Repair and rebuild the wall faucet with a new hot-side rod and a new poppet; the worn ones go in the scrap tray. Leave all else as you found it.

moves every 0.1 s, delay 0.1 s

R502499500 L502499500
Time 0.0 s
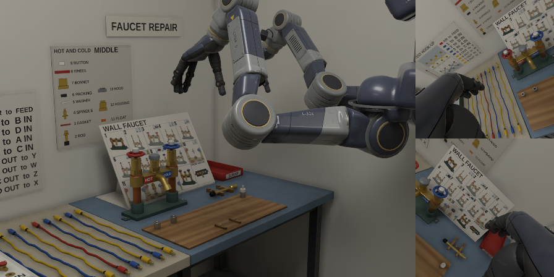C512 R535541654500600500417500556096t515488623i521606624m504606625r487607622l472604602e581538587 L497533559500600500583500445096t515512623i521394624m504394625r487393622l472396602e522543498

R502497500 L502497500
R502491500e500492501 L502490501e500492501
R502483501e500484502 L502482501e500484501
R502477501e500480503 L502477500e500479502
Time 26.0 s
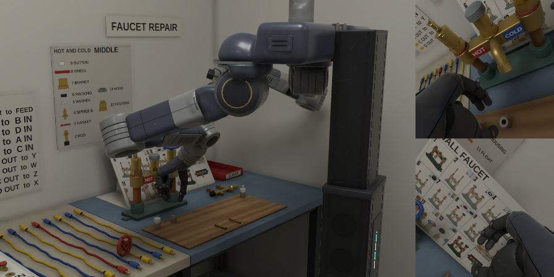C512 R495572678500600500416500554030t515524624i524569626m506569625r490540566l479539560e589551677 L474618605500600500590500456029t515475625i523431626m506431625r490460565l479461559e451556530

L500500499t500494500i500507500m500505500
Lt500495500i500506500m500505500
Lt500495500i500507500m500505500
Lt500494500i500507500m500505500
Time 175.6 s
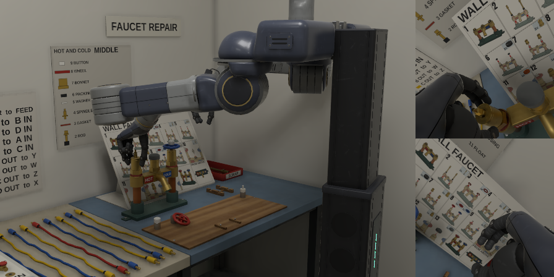C512 R495572678500600500421500561028t515525624i523568625m506568625r490540566l479539559e594523679 L443595623500600500591500458034t515478624i524429625m507428626r490460565l478460558e448538535

L501499499499444500500e521504554
L502500498499444500500l501500501
L502500498499444500500e529505549
L501501498499446499500i500499500
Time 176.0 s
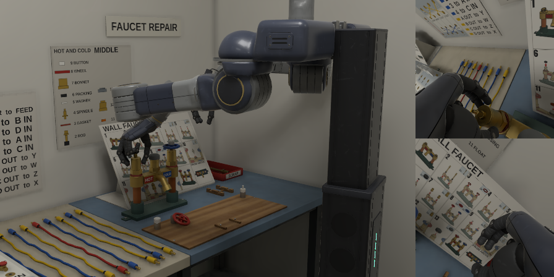C512 R495572679500600500421500561028t515525624i523568625m506568625r490540566l479539559e594523679 L443595623500600501592500539034t515478624i524429625m507428626r490460566l479460559e457540556

L501500498499451499500
L502501497499456500500e531496535
L502500498500465500500
L501498498500482500500
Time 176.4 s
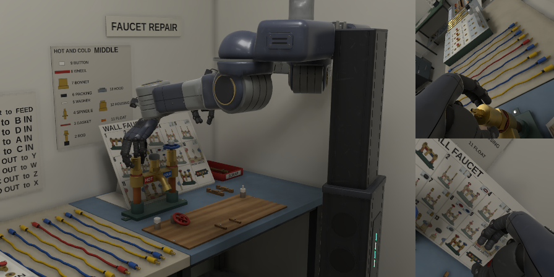C512 R495572679500600500421500561028t515525624i523568625m506568625r490540566l479539559e594523679 L443595623500600500553500585035t515478624i524428625m507428626r490460566l479460559e467540568

L501499497500495500500
hold
hold
L500500498500500500500t500496500i500505500m500506499
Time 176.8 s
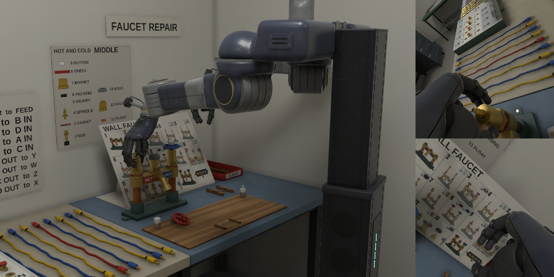C512 R495572678500600500421500561028t515525624i523568625m506568625r490540566l479539559e594523679 L443595623500600500545500590035t515478624i524428625m507428626r490460566l479460559e470539572

hold
L501499499500501500500i500505500m500506500
L501499498500502500500t500502500i500505500m500504500
L500499498i500505500m500499500
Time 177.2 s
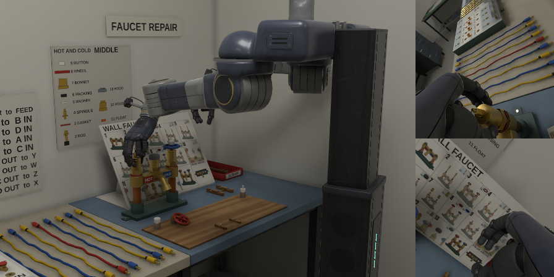C512 R495572679500600500421500561028t515525624i523568625m506568625r490540566l479539559e594523679 L443595623500600500545500589027t515475624i524432625m507433626r490460566l479460559e471539572

L500500498501502500500t500495499i500502499m500502499
L501499499501517500500t501485497i499505498m499506497r500499498l500500498
L501499499500533500500t501483496i499506498m499508497r500500497e477500478
L500499498500543500500t501486497i499508498l501500497
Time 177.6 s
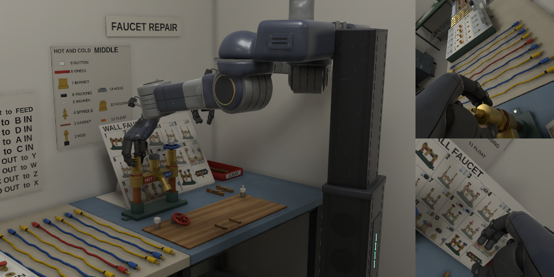C512 R495572679500600500421500561028t515525624i523568625m506568625r490540566l479539559e594523679 L443595623500600500561500579025t516474624i524434625m506434625r490459564l479460558e468540569

L500499498500550500500i499509498m500508498r500500497e470496462
L500499498500553500500t500485496m500508497r500500497l501500498
L500499498500554500500t500482495i499509497m500509497l500500498e473493454
L500500498500555500500t500480494i498510497m500509496r500500497l500500498
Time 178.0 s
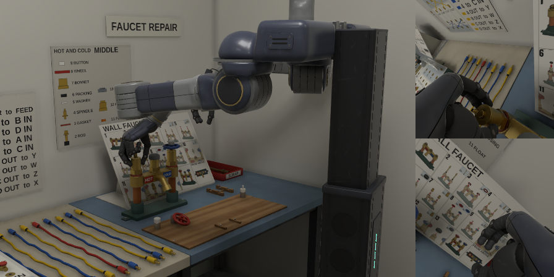C512 R495572679500600500421500561028t515525624i523568625m506568625r490540566l479539559e594523679 L443595623500600500600500506024t516474624i524435625m506435625r491460561l479460555e452538548

L501500498500555500500t500479494l500500498e480494450
L501499498501554500500m500509496r499499497l500499498
L501499498501554499500t499479494i499511497l500499498e489496453
L500500498500550499500e493491463
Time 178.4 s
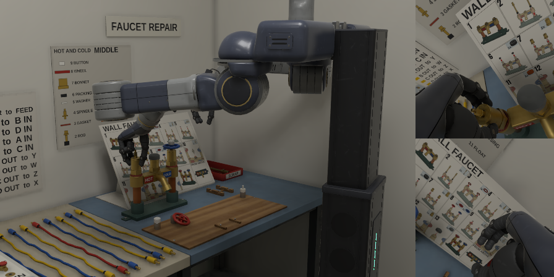C512 R495572679500600500421500561028t515525624i523568625m506568625r490540566l479539559e594523679 L443595623500600500572500431023t516473624i524434625m506435625r490459558l479459552e446536527

L500500498500543500500
L500500498501538500500t499481494i498512496m500511496r500499499l500499499
L500500498501535499500
L499499498500535499500
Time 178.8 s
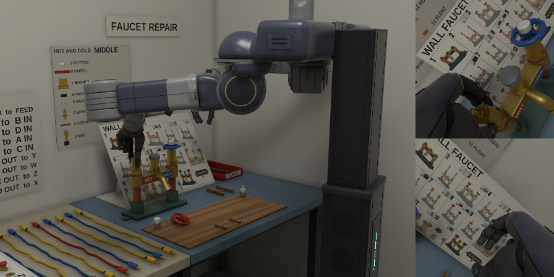C512 R495572679500600500421500561028t515525624i523568625m506568625r490540566l479539559e594523679 L443595623499600500527500404023t515473624i524434625m506434625r490459557l478459551e445535520

L499499498500535499500r500498499e502514506
L500499498500536499500
L499499499500539499500
L499499498500543499500
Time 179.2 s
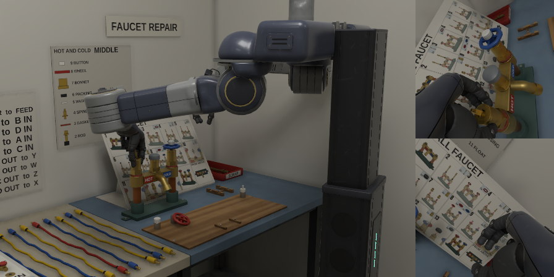C512 R495572679500600500421500561028t515525624i523568625m506568625r490540566l479539559e594523679 L443595623499600500473499404023t515473624i524434625m506434625r490457556l478458551e446541521

L499500498500545499500
L499500498500547499500
L500499498500540499500
L500499498500522499500
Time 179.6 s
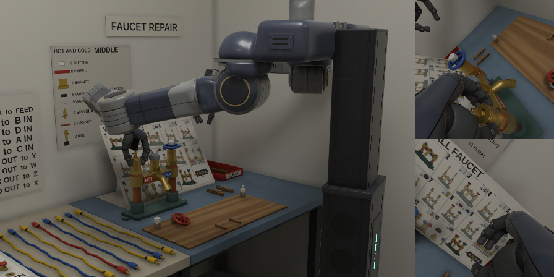C512 R495572679500600500421500561028t515525624i523568625m506568625r490540566l479539559e594523679 L443595623500600501419500441023t515472624i524434625m506434625r490457556l478458551e449544538

hold
hold
L500499498499500500500
hold
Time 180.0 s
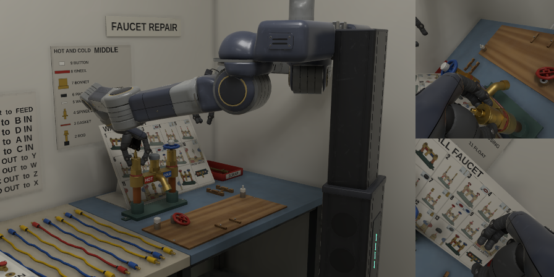C512 R495572678500600500421500561028t515525624i523568625m506568625r490540566l479539559e594523679 L443595623500600501413501452023t515472624i524434625m506434625r490457556l478458551e452542545

hold
L500499498499498500500t499488497i499507498m500507497
L500499498500495500500t500498500i500501500m500501500
L500500498500479500500t500501500i500499500m500499500e491503475
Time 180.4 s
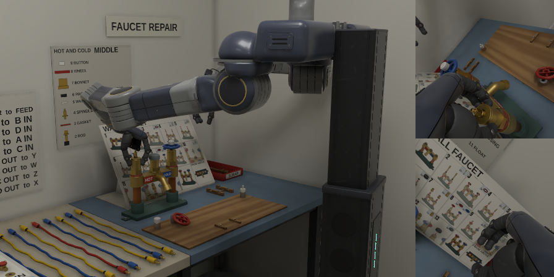C512 R495572679500600500421500561028t515525624i523568625m506568625r490540566l479539559e594523679 L443595623499600501414500450025t515473624i524433625m506433625r490457556l478458551e451542544

L500500498499461499500t500502500i500498500m500498500
L500499498500453499500t500503500i500497500m500497500
L500499498501451499500t500506500i499494500m500494500r500501501l500501501e492501458
L502499499501455499500t500507500i499492499m500492499r500501502
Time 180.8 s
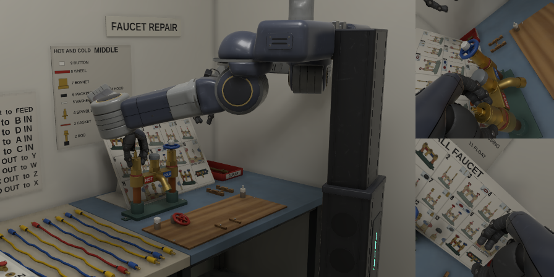C512 R495572678500600500421500561028t515525624i523568625m506568625r490540566l479539559e594523679 L443596623499600500452499412031t515476624i525430626m506430626r490457556l478458551e448544529

L503499500501460499500t500506500r500502506l501502505
L502499500500462499500i500497500m500497500r500501504l501501504
L501499499500463500500r500501507
L501499499501464500500i500501500l501501503
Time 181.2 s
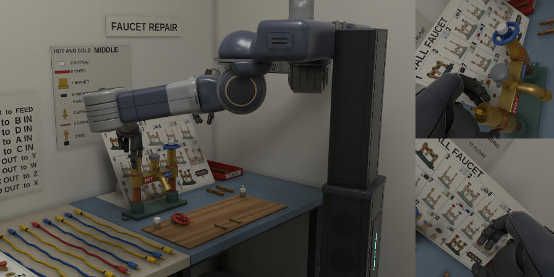C512 R495572679500600500421500561028t515525624i523568625m506568625r490540566l479539559e594523679 L443596623500600499510499401044t515482624i524423625m506423625r490459561l479460555e445540519

L501499499501463500500i500501500r500501503
L501499500500460500500r500500502l500501502
L501499500500457500500l500500502
L501499500500453500500e506502536
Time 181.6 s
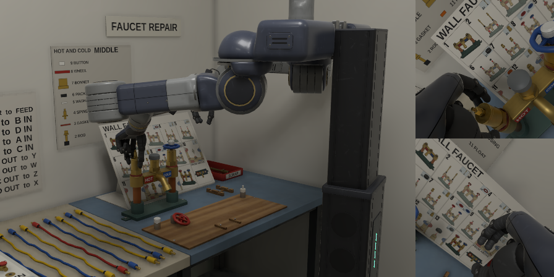C512 R495572678500600500421500561028t515525624i523568625m506568625r490540566l479539559e594523679 L443595623500600500563500422044t515483624i524424625m506423625r490460566l479461558e445536523

L500500499500451500500
L500500499499450500500e514503548
L501500498499449500500
L501499498499449500500e522505548
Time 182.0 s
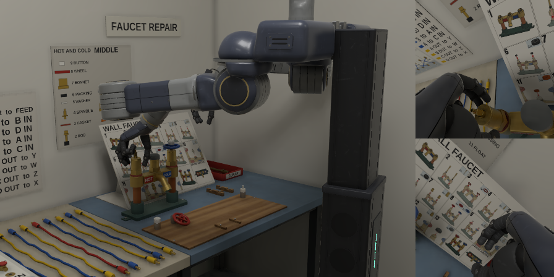C512 R495572679500600500421500561028t515525624i523568625m506568625r490540566l479539559e594523679 L443595623500600501599500483044t515483624i524424625m506423625r490460566l479461559e449537539

L501500498499449500500
L501500498499450499500
L502502498500453499500e528503539
L502508498500471500500
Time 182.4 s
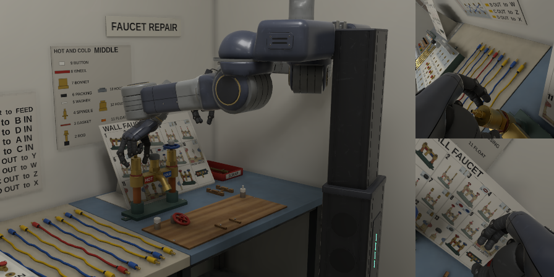C512 R495572679500600500421500561028t515525624i523568625m506568625r490540566l479539559e594523679 L443595623500600500583499555044t515483624i524424625m506423625r490460566l479461559e459540558

L501513498500490500500
L501514497
L500510497
L500505498
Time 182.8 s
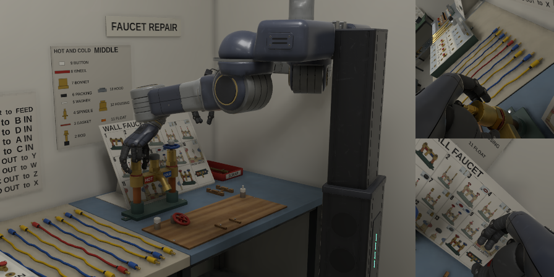C512 R495572679500600500421500561028t515525624i523568625m506568625r490540566l479539559e594523679 L443601623500600500572499569044t515483624i524424625m506423625r490460566l479461559e464542564

hold
hold
hold
L501499498500499500500t500496500i500504500m500504500
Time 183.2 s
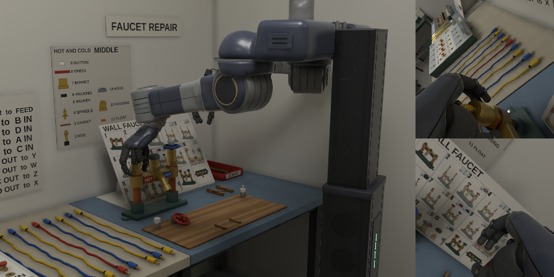C512 R495572679500600500421500561028t515525624i523568625m506568625r490540566l479539559e594523679 L443601623500600500573500569044t515483624i524424625m506423625r490460566l479461559e464543564

Lt500488500i500512500m500512500
L500500499500501500500t500496500i500501500m500502500
Lt501482495i499507498m500508497r500500498l500499498
Lt504465486i498515495m500513493r500500497l500500497
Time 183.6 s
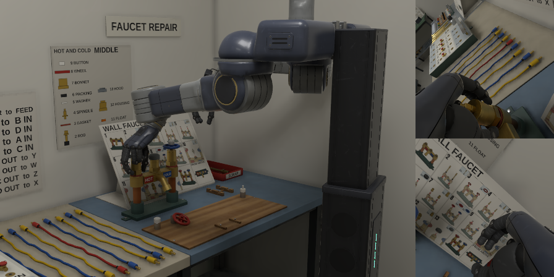C512 R495572679500600500421500561028t515525624i523568625m506568625r490540566l479539559e594523679 L443602623500600500573500568031t515476624i524430625m506430625r490459566l479461559e464543564

L500499497500499501500t506455478i497522493m499520491l501500497
Lt505458480r500500497l501499498
L499499496500501500500t505457478i497523492m500521491r500500497l501499498
Lm501521491l500500498
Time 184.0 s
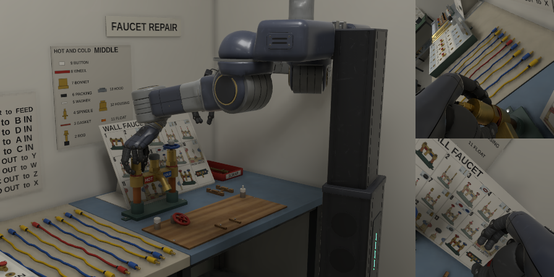C512 R495572679500600500421500561028t515525624i523568625m506568625r490540566l479539559e594523679 L444602624500600500573500568026t516473623i523432624m505432624r490459562l479460555e464543564

L500499496500503500500r500500497l500500498
L499499497500521500500t504457479i497522493l500500498
L499499497500542500500t503459481i497520493m498520492r500500497l500499498e475496469
L499499497500552500500t503461483i497519494m499519493l500499498
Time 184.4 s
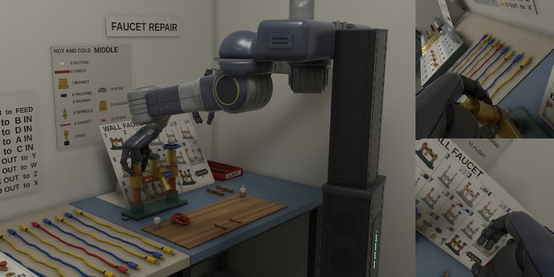C512 R495572679500600500421500561028t515525624i523568625m506568625r490540566l479539559e594523679 L444602623500600500586500551026t516473624i524433625m507432624r490460559l479460553e462543561

L499499497500554500500t503463484i497517494m499517493r499499498e473492455
L499499497500554500500t503465486i497516495m500516494l500499499
L499499497500555501500t503467486i498515495m499515494e480491451
L499499497500555500500t502468488i498515496m500514495r500499499
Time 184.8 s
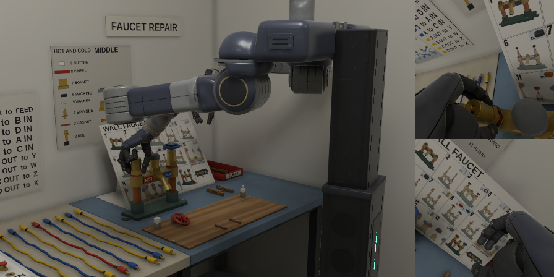C512 R495572678500600500421500561028t515525624i523568625m506568625r490540566l479539559e594523679 L444602623501600500596499473026t516474624i523432625m506432624r490459557l478459551e450540543

L499499498501553500500i498514496m500513495e489494455
L500499499501544500500t497468488i498516496r500499499
L501499500501534500500t494468487i498516495r500499499
L501499500501530500500t490469488i499517495
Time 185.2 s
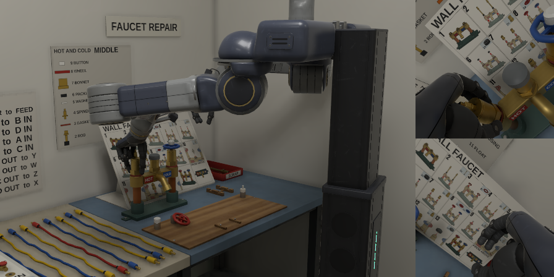C512 R495572678500600500421500561028t515525624i523568625m506568625r490540566l479539559e594523679 L443602622500600499557499418025t525473624i523431625m504434624r490458556l478458551e446537525

L502499501501528500500t488469488e499499491
L503499501501518500500t489469487i499519494
Lt491471488m501508496
Lt490472489i499518495m502506497
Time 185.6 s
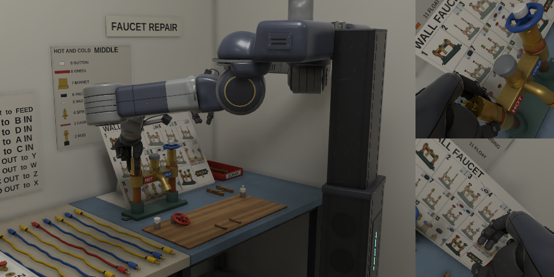C512 R495572678500600500421500561028t515525624i523568625m506568625r490540566l479539559e594523679 L442602622499600500530500405023t521472624i523430625m504437624r490457556l478458551e445537520

hold
Lt495480494i500514497m501505498
Lt497493498i500505499m500502499
L506499502500501499500t501501500i499499500m499499500
Lt500502500i499498500m499497500
L506496501500503499500t500502500i500497500m500496500
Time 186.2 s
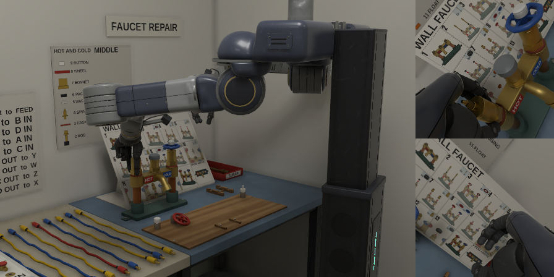C512 R495572678500600500421500561028t515525624i523568625m506568625r490540566l479539559e594523679 L442602622499600500531500405025t520474624i523429626m505437624r490457556l478458551e445537520

L505483501501506500500t501503500i500496500m500495500
L504468500501508500500t498510500i501492500m501489501r500500503l500501501e499487498
L502461499500509500500t496509500i501496500m502489501r500501504l501502505e498482498
L502462500500509500500t496506500m502493501r500502507l500501504e499485502
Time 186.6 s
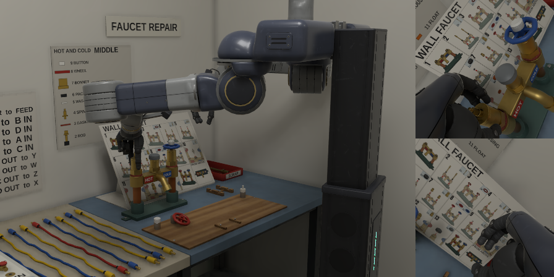C512 R495572679500600500421500561028t515525624i523568625m506568625r490540566l479539559e595523679 L443592623500600500522500402041t519481624i523422626m504427625r490458558l478459552e445531519

L508469506500509499500t497502500r500501504l500501503e500491508
L514477514500510499500r500499503l500500502e501492517
L524491523499511500500r500500502
L529500529500512500500r500500502l500500502
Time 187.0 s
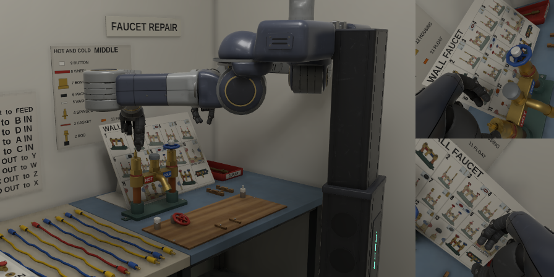C512 R495572678500600500421500561028t515525624i523568625m506568625r490540566l479539559e594523679 L448581627500600500507500400047t516485624i524422626m506422625r490458563l478460556e445528525

L525514523500511500500
L514524512500510500500r500500502l500500502
L505531503501509500500r500501501e503519507
L501534499501508500500r500501501l501500501
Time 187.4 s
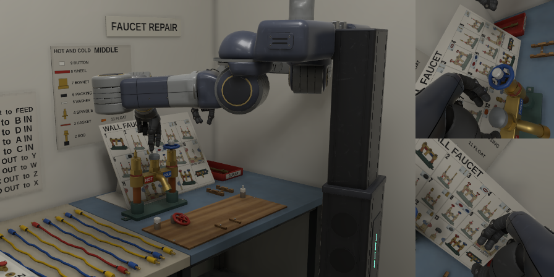C512 R495572679500600500421500561028t515525624i523568625m506568625r490540566l479539559e594523679 L456588637500600499491499400047t516485624i524422626m506422625r490459565l478460559e447535533

L500534498500507500500
L501530499500507500500l501501501
L501518499
hold
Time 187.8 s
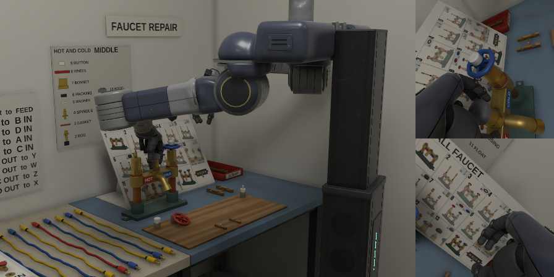C512 R495572679500600500421500561028t515525624i523568625m506568625r490540566l479539559e594523679 L456602636500600499480499402047t516485624i524422626m506422625r490460566l479461560e448544534

L500500498501500500500
hold
hold
Lt499496500i500505500m500504500
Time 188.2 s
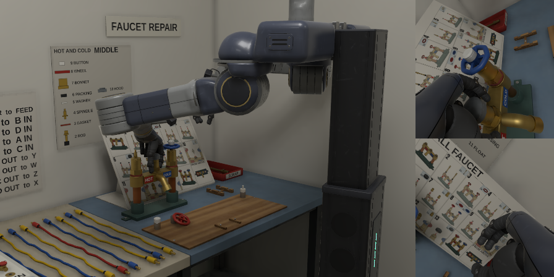C512 R495572679500600500421500561028t515525624i523568625m506568625r490540566l479539559e594523679 L456603636500600500480500402047t516485624i524422626m506422625r490460566l479461560e448544534

L501499499500499500500t499495500m500505500
L501499499500500500500i500506500m500505500
L501499499500502500500t500496500i500506500m500505500
L500499498500501500500t500497500i500506500m500505500
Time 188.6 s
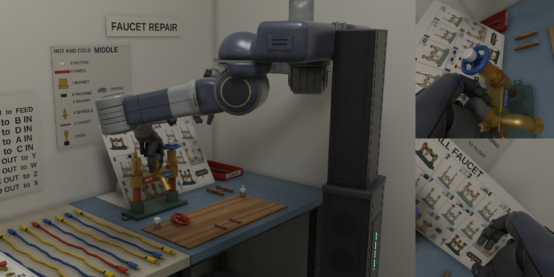C512 R495572679500600500421500561028t515525624i523568625m506568625r490540566l479539559e594523679 L456603637500600500480500402038t515481624i524427626m506427625r490460566l479461560e448544534

L500499498500499500500t500497500i500506500m500505500
Lt500497500i500506500m500505500
L501499498500501501500t500496500i500501500m500505500
L501500498500500500500t500496500m500500499
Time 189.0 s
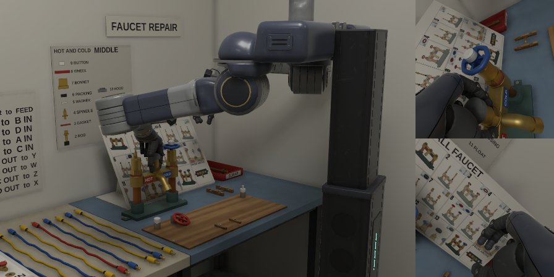C512 R495572679500600500421500561028t515525624i523568625m506568625r490540566l479539559e594523679 L456603637500600500480500402028t515477624i524434626m506433626r490460566l479461560e448544534

L500500498500499500500t500494499i499507498m500504498l500500499
Lt502478494i498515496m500512496r500500498l500500498
L500499498500499500500t503470489i497519494m499517494r500500497l501500497
L500499498500493500500t504467487i497520493m499518493r500500497e499494500
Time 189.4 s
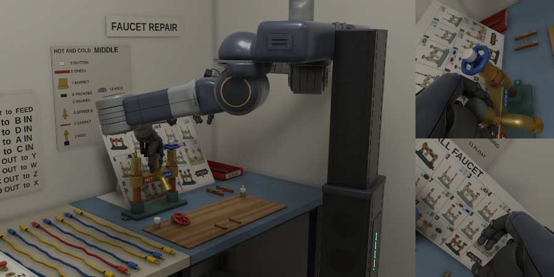C512 R495572679500600500421500561028t515525624i523568625m506568625r490540566l479539559e594523679 L456603637500600500480500402025t515474624i524435626m506434625r490460565l479461558e448544534

L500499498500486500500t504463484i497521492m499519491r500500497l501500497
L500499498500482500500t504460482i497523491m500520490r500500497
L499499498500481501500i496522491r500500497l500500498
L499499498500481501500t507461482m500521490r500500497l500500498e499487504
